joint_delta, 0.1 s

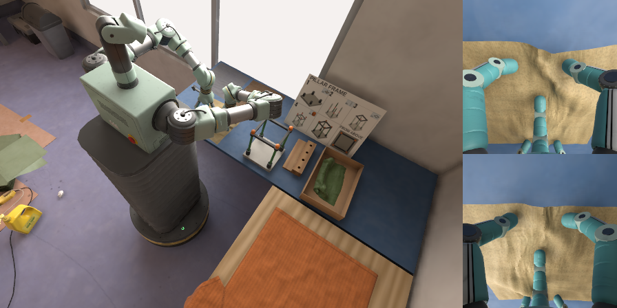R joints 84 31 -115 106 -126 77 89, 444 -146 817, 0 -1 -100, -86 51 -1, 63, tips 0 -40 147, 34 20 147, -34 20 147. L joints 90 8 -125 97 103 -65 -43, 441 19 818, 0 1 -100, 87 49 1, 63, tips 0 40 146, 35 -20 146, -34 -20 147. Torso joints 407. Base. Camera -289 -614 1875, 46 27 -85, 59 -80 7

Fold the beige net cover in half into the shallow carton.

R494498499493499495495501t500500500i500500500m500501500 L494500499494497502496501t500500500i500500500m500500500 B500500500
